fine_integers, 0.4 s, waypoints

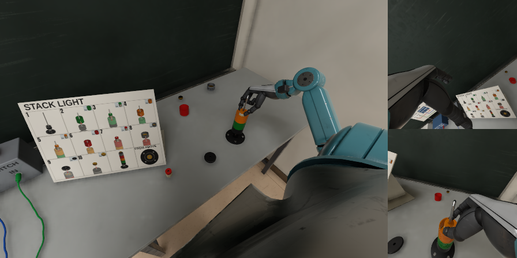R 368 -487 166, 13 49 -86, 97 -25 0, 9, tips 15 30 124, 15 64 126, 7 44 65. L 398 -68 701, 12 0 -99, -99 0 -12, 96, tips 15 12 123, 21 -106 124, 4 -106 125. Base. Camera 123 -48 579, 52 -41 -75, -61 -79 0
36844,-48679,16648,-21828,-16876,-5873,928,1498,2966,12411,1548,6357,12552,680,4432,6480,39770,-6770,70063,-21614,21613,-1271,9600,1519,1197,12310,2119,-10567,12424,408,-10621,12529,0,0,0

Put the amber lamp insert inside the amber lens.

36269,-50554,17483,-21775,-16910,-5902,1304,1445,2675,12427,1522,6667,12569,677,4441,6484,39796,-6800,70031,-21682,21662,-1174,9600,1519,1197,12310,2119,-10567,12424,408,-10621,12529,0,0,0
